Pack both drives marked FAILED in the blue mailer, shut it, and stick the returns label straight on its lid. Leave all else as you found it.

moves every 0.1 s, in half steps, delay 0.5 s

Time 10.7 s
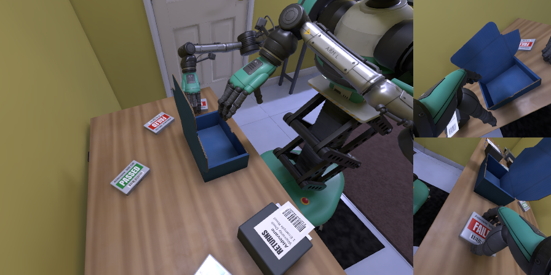C547 R480635424500600499514499401071t516508625i521593626m504594625r487593621l473590609e542602492 L518588359500600501594500535096t515512623i521394624m504394625r487393622l472396602e589563300

R528428421500490500500 L462474402544484504500
R531444411500492500500 L452482407550482504500
R532458403500492500500 L445492415552478505500
R534466398498492499500 L441502424554478505500e500514500
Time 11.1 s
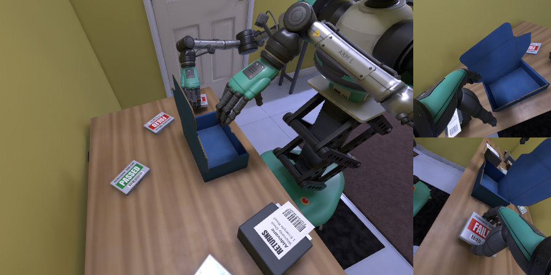C547 R480626422500600500517500401070t515507625i520592626m503593625r487593621l473590609e541600491 L516583349499599511592497538096t515512623i521394624m504394625r487393622l472396602e595564296

R535476396498492499500 L439514436554478503500
R537486396498492499500 L440522445554478503500
R537496396500492500500t499528497i500482500r501494501 L438534460555478506500
R536504398500490500500 L439544468555476506500
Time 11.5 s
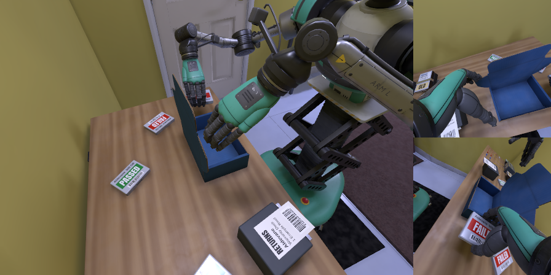C547 R488610402500600500525500403070t515507625i520592626m503593625r487593621l473590609e533596478 L505577328493588547586482547096t515512623i521394624m504394625r487393622l472396602e603568291

R531512411498490499500 L439558479554476503500
R526518431497492501500i500483500r501495500 L440566488552478503500
R516514463 L451566501544482504500
R506506489 L463558507533486504500
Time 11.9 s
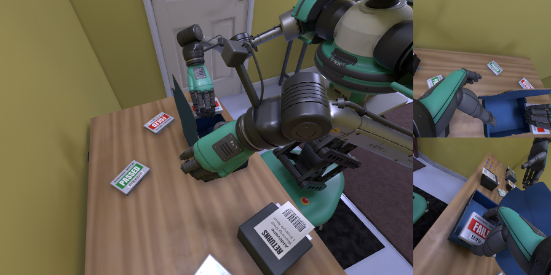C547 R495607382500600500530500405070t515507625i520592626m503593625r487593621l473590609e530595466 L493579317483566573580466549096t515512623i521394624m504394625r487393622l472396602e601572292

L480534507518492503500
L494512504
hold
Rt501529496r500495500
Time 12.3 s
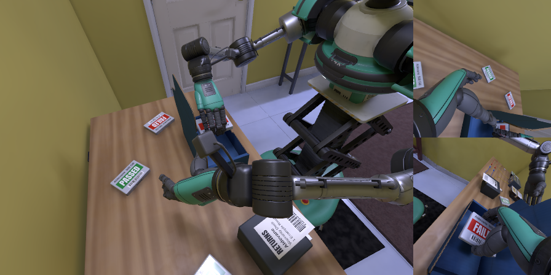C547 R501609364500600500536500407071t514507625i521592626m504593625r488592622l473590609e530594451 L478591313467529590573447544096t515512623i521394624m504394625r487393622l472396602e594583299

hold
hold
L501502503
L501502503
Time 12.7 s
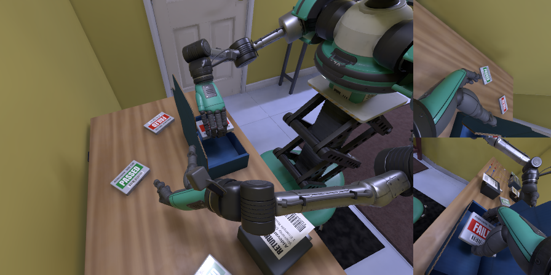C547 R501609364500600500536500407071t514507625i521592626m504593625r488592622l473590609e530595451 L475595314464521591572445542096t515512623i521394624m504394625r487393622l472396602e593586301

hold
hold
R493526495t502528497e499498497
R489552489e502504494
R493568491503498499500
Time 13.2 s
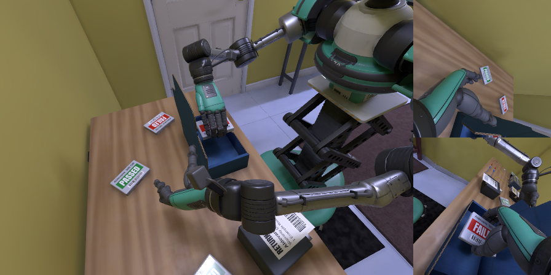C547 R501609364500600500536500407070t514507625i521592626m504593625r488593622l473590609e530595451 L475595314464521591572445542096t515512623i521394624m504394625r487393622l472396602e593587301

R498572495
R498576499
R499576502
R502558501
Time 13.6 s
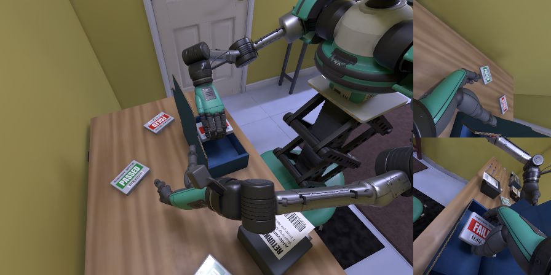C547 R500613364500600500536500407071t515507625i521592626m504593625r488592622l473590609e530595451 L475595314464521591572445542096t515512623i521394624m504394625r487393622l472396602e593586301

R502536501t501522498i500487500m500496499r500496500
R500518500t500507500i500496500m500499500r500499500
R499512502t500499500i500501500m500501501r500501500
Ri500501500m500502501r500502500l500501499
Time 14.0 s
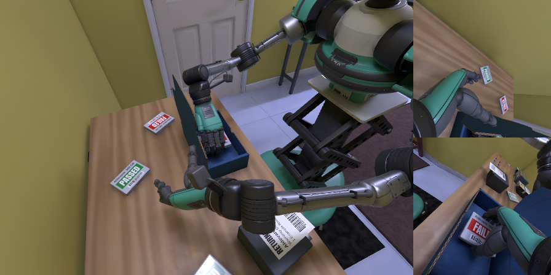C547 R499628362501600501536501407071t515507625i521592626m504593625r488592622l473590609e533599451 L475595314464521591572445542096t515512623i521394624m504394625r487393622l472396602e593586301

Rt500499500i500502500m500503501r500502500l500502499
Rt500499500i500502500m500504501r500503500l500504499
Rt499493500i500506500m500508501r500506500l499509497
Rt499488499m500511500r500507500l499510496
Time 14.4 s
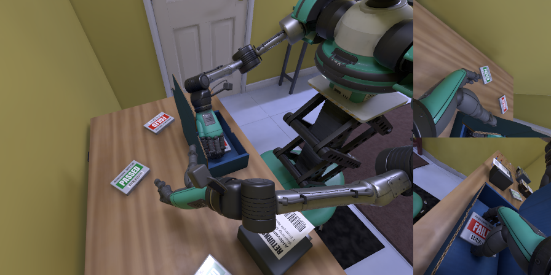C547 R499634362500600500537500407072t516506625i521592625m504592625r488592621l473590609e534602451 L476595314464521591572445542096t515512623i521394624m504394625r487393622l472396602e593586301

Rt499489499i500504500m500513500r500504500
Rt500495500i500501500m500514500l500504498
Rt500500501m500514500
hold
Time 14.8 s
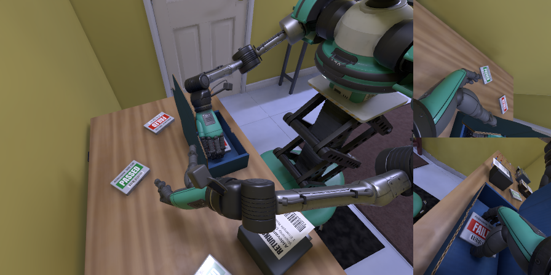C547 R499634362500600499536499407076t516503625i521595626m504593625r488595622l473592608e535602451 L476595314464521591572445542096t515512623i521394624m504394625r487393622l472396602e593586301

Rm500503501
Rt500505501i500498501m500495501
Rt500512502i500493501m500492501
Rt500520503i500490502m500490501
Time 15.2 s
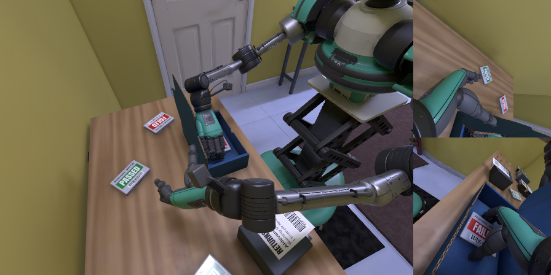C547 R499634363500600499536499407095t515492624i521600625m504603625r487601622l472599605e535602451 L476595315464521591572445542096t515512623i521394624m504394625r487393622l472396602e593586301

hold
R500504504t501510502i500496501
R499472502t501503500i500498500r500494500l500496502
R500436504500504500500t501500500i500499500m500498500r500495500l500497501
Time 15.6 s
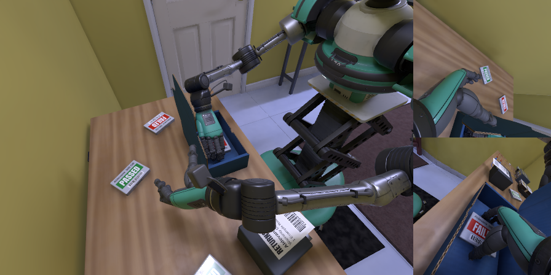C547 R499634362500600499536499407090t515496625i521598626m504605625r487601622l473599605e535602451 L476595314464521591572445542096t515512623i521394624m504394625r487393622l472396602e593586301

R512414524500516500500t500499500m500502500r500499500l499500500
R525418552500528500500t499499500i500500501m500504499r500505500l500504498
R524428571500536500500t499495499i500505500m500507500r500507500l500507497
R515438580501540498500t500489498i500509498m500508500r500509500l500507496
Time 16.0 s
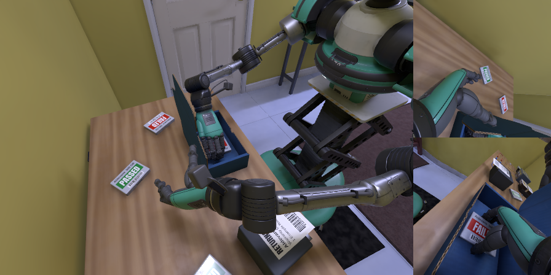C547 R499632363501600500536500407076t515505627i521595627m504597626r487599622l473598606e534601451 L475595314464521591572445542096t515512623i521394624m504394625r487393622l472396602e593587301

R499448587501542498500t500487497i500508497r500506500l499507496
R487458591501542498500t501490498i500507498l499504498 L500504500
R475470593501542498500t501494498i500505498l500501500e512484581
R463480593500542500500l500501500
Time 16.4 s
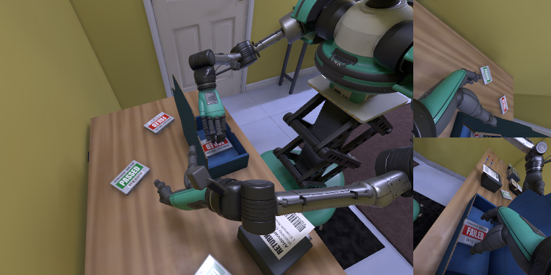C547 R503614372500600500519500402080t514503627i521596627m504600625r487601622l473598606e533600462 L476595314464521591572445542096t515512623i521394624m504394625r487393622l472396602e593586301

R451492590500542500500t500498500
R440502584503540499500
R430512576503536499500
R422520565500534500500
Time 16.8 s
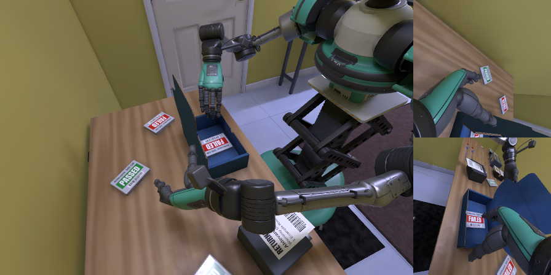C547 R501605389500600500492500400096t515491624i521602625m504606625r487607622l472605602e535600475 L475595314464521591572445542096t515512623i521394624m504394625r487393622l472396602e593586301

R414526551499532502500
R408532534502530501500
R406536511502526501500
R405538490501520503500
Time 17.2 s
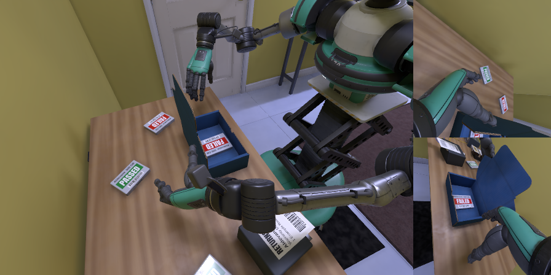C547 R490604407501600500462500408096t515489623i521601626m504606625r487607622l472604603e539597490 L476595314464521591572445542096t515512623i521394624m504394625r487393622l472396602e593587301

R410538468501514503500
R417534449501508503500
R428528436499504502500
R438524432
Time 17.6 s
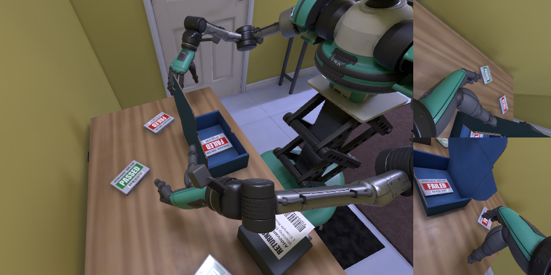C547 R468610417501600500440501420096t515488623i521601626m504606625r487607622l472604603e538596490 L476595315464521591572445542096t515512623i521394624m504394625r487393622l472396602e593587301

R455518438
R470512450
R485506471
R496502488501500503500
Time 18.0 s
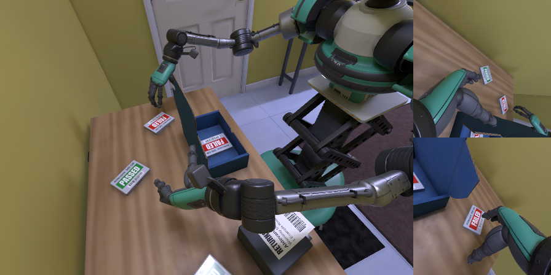C547 R451617408502600500434501425096t515488623i521601626m504606625r487607622l472604603e531594473 L475595314464521591572445542096t515512623i521394624m504394625r487393622l472396602e593587301

R501500496501500503500
hold
hold
R500502500
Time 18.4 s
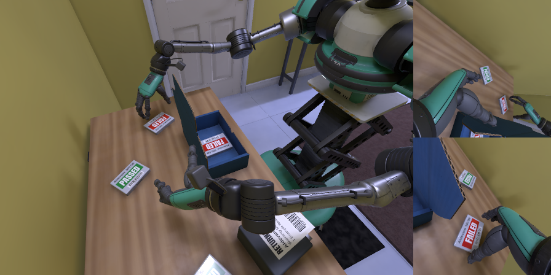C547 R443620398502600500434501425096t515488623i521601626m504606625r487607622l472604603e528590462 L475595314464521591572445542096t515512623i521394624m504394625r487393622l472396602e593587301

Rt500497499i500509497m500502499
Rt499489495i500516493m500509496r500505498l500503498
Rt498482490i500524486m500515491r500513492l500506496
Rt502480487i500520486m500516489r500516489l498514489
Rt502486489m500515488r500516488l498517486
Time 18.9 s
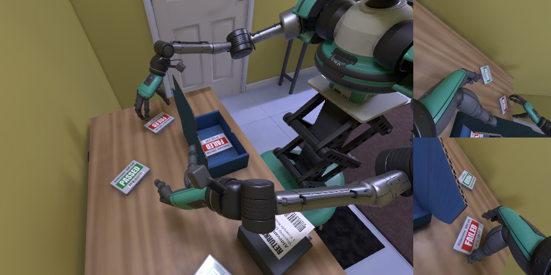C547 R443620397500600500434500425096t515488623i521601626m504606625r487607622l472604603e528589460 L475595314464521591572445542096t515512623i521394624m504394625r487393622l472396602e593587301

Rt502492493i500508492m500510491r500509492
Rt499497496i500504495r500508493
Rt499499498l499504496
R503506499t499503501i500492505m500497503r500497503l501496504
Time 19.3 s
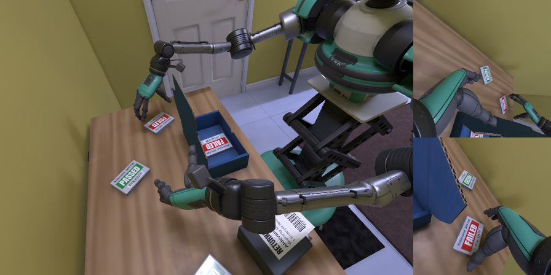C547 R443620397500600500434500425096t514474616i521619618m504617619r487615617l472607600e528589460 L475595314464521591572445542096t515512623i521394624m504394625r487393622l472396602e593587301

R502530494t500508507i500491507m500491508r500490509
R502554490t500510509i500493506m500494506r500494505l501499501
R503562493t500506504i500498501m500499500r500496503l500499500
R501556498t500498498i500498501m500497501r500497502l500498502
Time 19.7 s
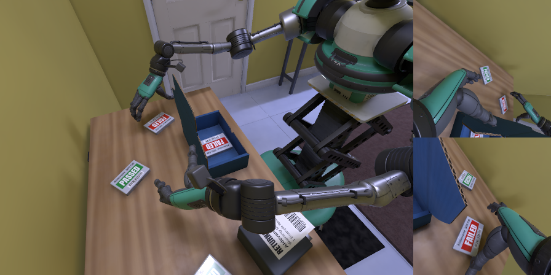C547 R443620397500600500434500425096t515463607i521630608m504630609r487629606l471620589e528589460 L475595314464521591572445542096t515512623i521394624m504394625r487393622l472396602e593587301

R500544500t500502501i500493505m500492506r500492506l500492507
R502534501t500507505i500490508m500489509r500489508l500491508
R502520501t500510506i500489507m500489507r500495503l500495504
Rt500508504i500494503m500494503r500495503l500496503
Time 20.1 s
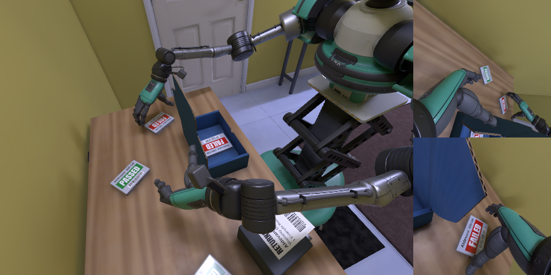C547 R444627396501600500434501425096t515472614i521622614m504623615r487622612l472618591e528591459 L475595314464521591572445542096t515512623i521394624m504394625r487393622l472396602e593587301

Rt500506504i500496502m500496502r500497501
Rt500503502i500498501m500498501r500494503l500496502
Rt500506501i500492503m500494501r500493502l500496503
R500504500500500500500t500520504i500482506m500486504r500490502l500493504
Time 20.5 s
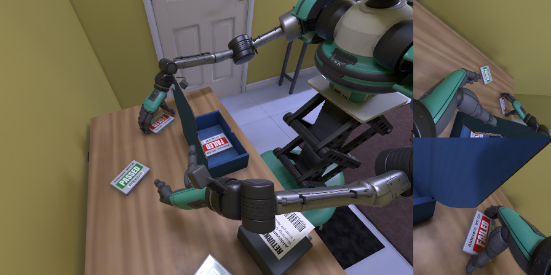C547 R444636396500600500434500425096t515477617i521613621m504614622r487613619l471610599e530595459 L475595314464521591572445542096t515512623i521394624m504394625r487393622l472396602e593587301

Rt500528504i500479506m500484504r500491501l500496502
Rm500487503r500494502
Rt500528504i499481504m500492501r500494501l500498501
Rm500494500
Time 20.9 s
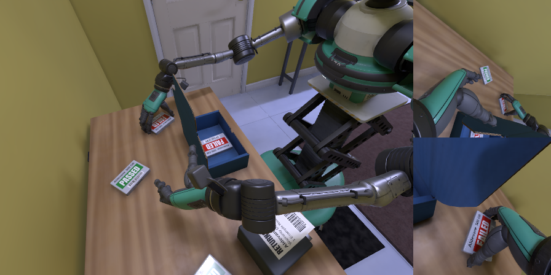C547 R444636396500600500434500425096t515483621i521609623m504612623r487609620l472604602e530595459 L476595314464521591572445542096t515512623i521394624m504394625r487393622l472396602e593587301

Rr501495501
Ri500481504r501494501
R504504506
R516486532
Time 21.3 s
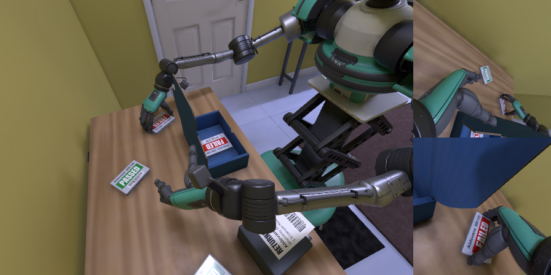C547 R444635395499600499434499425096t515486621i521605625m504604625r487605621l472599605e530595459 L476595314464521591572445542096t515512623i521394624m504394625r487393622l472396602e593587301

R529464558
R546446571500498500500
R559440569500494500500e520502595
R572440559501490498500
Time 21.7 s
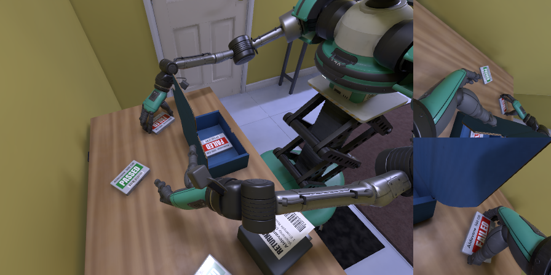C547 R444635395499600499434499425096t516487622i521605624m504605625r487605621l472598606e530595459 L476595314464521591572445542096t515512623i521394624m504394625r487393622l472396602e593587301

R584442544501488498500
R593448525501482498500t497527503m501493501r500492502
R599454505501476498500
R600460484499470497500
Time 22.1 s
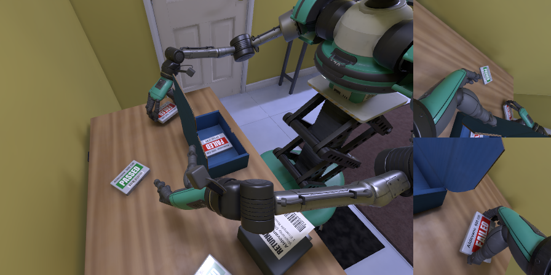C547 R453626409499600500435499424096t516487622i521605624m504605625r487605621l472598606e534598477 L475595315464521591572445542096t515512623i521394624m504394625r487393622l472396602e593587301

R599468465499466497500
R591476445501462498500
R583482429501460498500
R570488415501456498500
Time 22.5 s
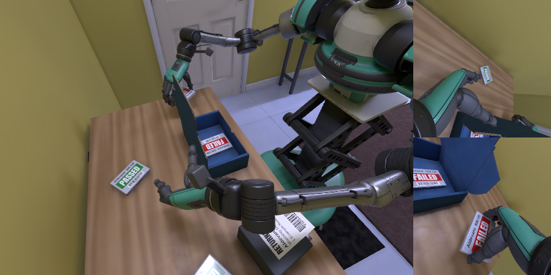C547 R469616416499600500443500418096t516487622i521605624m504605625r487606621l472598606e539598489 L475595314464521591572445542096t515512623i521394624m504394625r487393622l472396602e593587301

R559494407501452498500
R545498399499452497500
R531500396498452499500t496526503i500479505r501491502
R518504396500452500500
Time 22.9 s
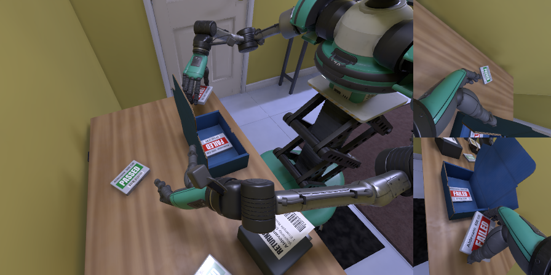C547 R491609405499600500469500405096t516487623i521606624m504605625r487606621l472598606e540599491 L475595314464521591572445542096t515512623i521394624m504394625r487393622l472396602e593587301

R506506400500454500500
R498508416498460499500
R492506437497470501500
R496504466497484501500
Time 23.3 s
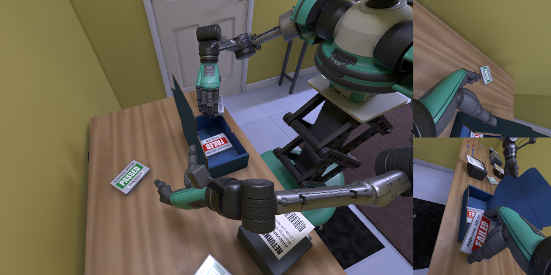C547 R501608384500600500505500400096t516487623i521606624m504605625r487606621l472598606e534599473 L475595314464521591572445542096t515512623i521394624m504394625r487393622l472396602e593587301

hold
R499502502
hold
R498506499500502500500
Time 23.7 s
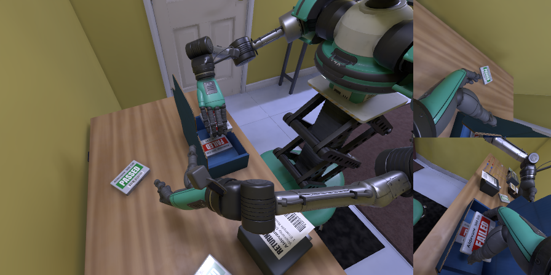C547 R501610366501600500534500406096t515487622i522606624m504605625r488606621l472598606e530594453 L475595314464521591572445542096t515512623i521394624m504394625r487393622l472396602e593587301

R491528495502508501500
R483556487502514501500
R486578491
R493584495499504502500
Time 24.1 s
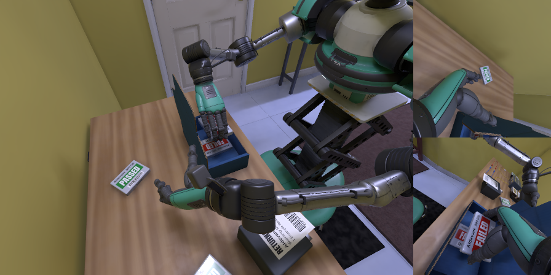C547 R501610364500600500536499407096t515487622i522606624m504605625r488606621l472598606e530594452 L475595314464521591572445542096t515512623i521394624m504394625r487393622l472396602e593587301

R498570499
R502548501t499520503i499484504m500495500r501493502
R502524501t499507502i500495502m500498500r500498501
Rt500499500i501500500m500501500r500501500
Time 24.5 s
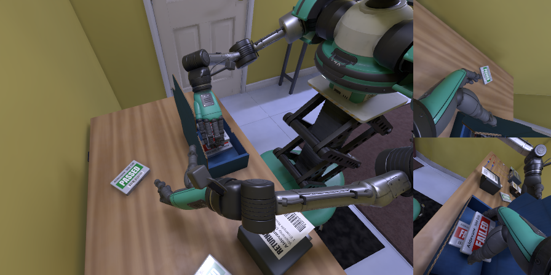C547 R499618363500600501530500405096t515487622i522606624m504605625r488606621l472598606e531596451 L475595314464521591572445542096t515512623i521394624m504394625r487393622l472396602e593587301

Ri500501500r500501500l500501499
R499510502t501500500i500502499m500503500r500502500l500502499
Ri500503498m500503499r500503499l500503499
Rt500498499i500506497m500506497r500505497l500506496
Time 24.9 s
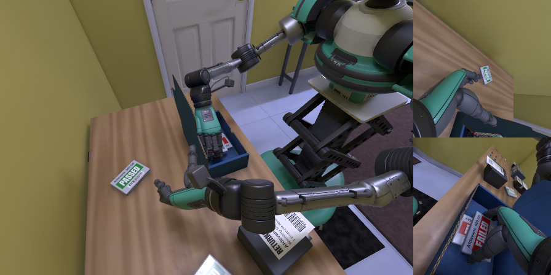C547 R498630362500600500529500404096t515486622i521607624m504605625r488606621l472598606e534601452 L475595314464521591572445542096t515512623i521394624m504394625r487393622l472396602e593587301

Rt500493496i500511493m500509495r500507495l501509494
Rt500492494i500507495m500506496r500506496l500509494
Rt500496497i500501499m500503498
Rl499506496
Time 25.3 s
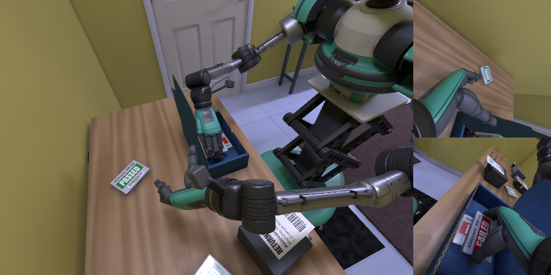C547 R498631362500600500529500404096t515482621i521608623m504607625r488608621l472599605e534601452 L475595314464521591572445542096t515512623i521394624m504394625r487393622l472396602e593587301

Rt500502501
Rt502502500
Rt501502500l500503498
Rt500502500
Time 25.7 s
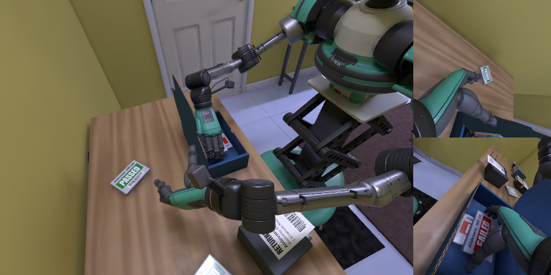C547 R498631362500600500529500404096t515475616i522617617m504615620r488615616l473606601e534602452 L475595314464521591572445542096t515512623i521394624m504394625r487393622l472396602e593587301

hold
hold
R500462500
R502424501498504499500t500501501i500496502m500497502r500498501l500493505
R513408505490526505500t500504503i500494503m500495503r500496503
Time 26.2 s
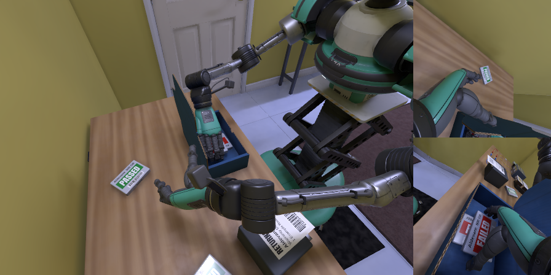C547 R498631362500600500529500404096t516479618i521615619m504615620r488616616l472612597e534602452 L475595314464521591572445542096t515512623i521394624m504394625r487393622l472396602e593587301

R526410510479548509500i500494503m500495503e501508565
R529408513474558512500i500496503m500495503r500496503
R526408510472560511500t500504502i500497502m500495502r500495503
R519408505472560511500t500504502i500497502r500495502
R513408501474560512500t500504502m500498501
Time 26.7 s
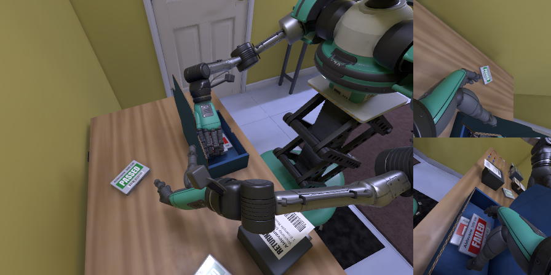C547 R498623362500600500528500404096t515479618i521614619m504615620r488615616l472611598e533599452 L475595314464521591572445542096t515512623i521394624m504394625r487393622l472396602e593587301

R503410497474560512500t500505501i500496501
R495412492474560512500t500500501i499500500
R480418486474560512500t500503501i500499500m500499500
R467426481476560512500t500499500i500502499m499500500
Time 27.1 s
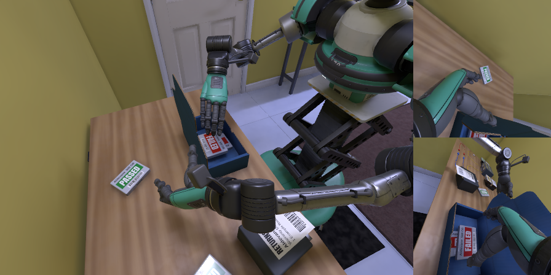C547 R503603364489598485489484402096t515484621i521609623m504608624r488610620l472605602e534601465 L476595315464521591572445542096t515512623i521394624m504394625r487393622l472396602e593586301

R446442473476558512500m499500500
R429460467478552513500m500501500
R420488463484542509500i500501500
R417512464489530507500
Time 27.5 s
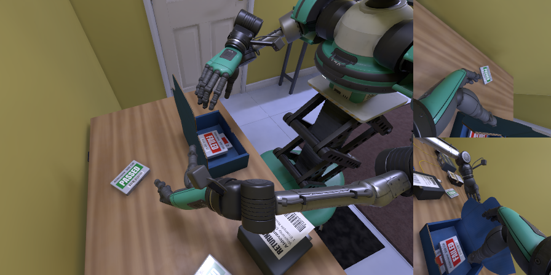C547 R502581363469592475447462425096t515488623i521605625m504606625r488607621l472605602e532599460 L476595314464521591572445542096t515512623i521394624m504394625r487393622l472396602e593587301

R428526471493518506500e501490475
R444530479497510503500e499492487
R470522489
R491510496
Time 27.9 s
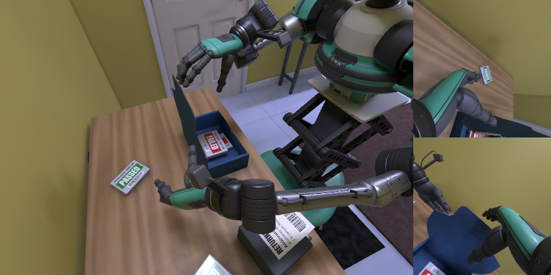C547 R489569357451584476427446459096t515488623i521606624m504606625r488607621l472605602e531594447 L476595314464521591572445542096t515512623i521394624m504394625r487393622l472396602e593587301

hold
hold
R500528500499500504500
R500554500498500506500
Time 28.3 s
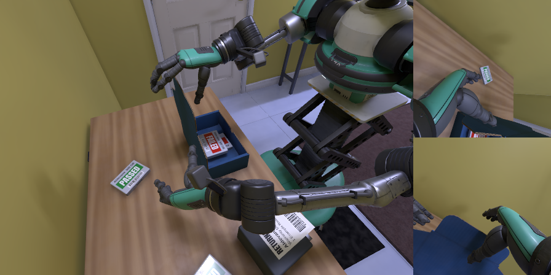C547 R476572352447582479423443471096t515488623i521606624m504607625r488607621l472605602e531593443 L475595314464521591572445542096t515512623i521394624m504394625r487393622l472396602e593587301

R503564503499500508500
R507554505499500508500
R521538508498500506500
R532520512498500506500
